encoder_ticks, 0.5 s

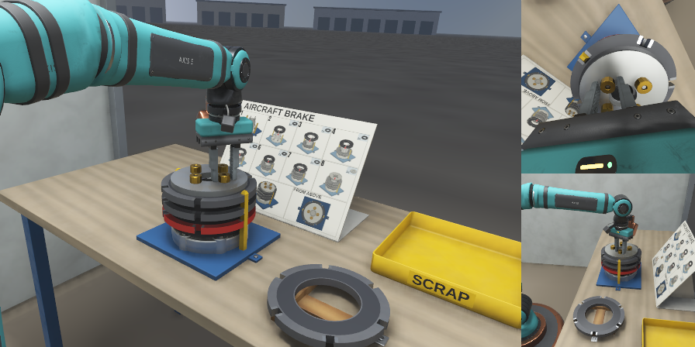R joints 10 -2 100 0 81 -45, 629 -100 174, 0 0 -100, -57 82 0, 31. Camera -147 -336 482, 92 18 -35, 21 -98 4
2162,2025,3191,2048,2973,1537,31

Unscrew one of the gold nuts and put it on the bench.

2162,2026,3190,2048,2975,2323,31
